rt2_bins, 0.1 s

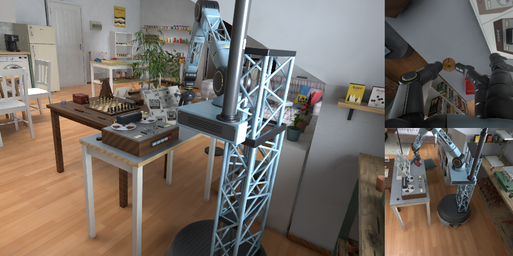R 602 -364 131, 0 0 -100, 84 -54 0, 27, tips 0 -26 175, 30 100 175, 0 24 177, -30 99 175. Base. Camera -507 1002 630, 57 -75 -33, -78 -63 8

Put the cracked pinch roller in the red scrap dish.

0 130 113 123 130 129 115 234 128 128 128 128 128 128 128 128 128 128 128 128 128 128 128
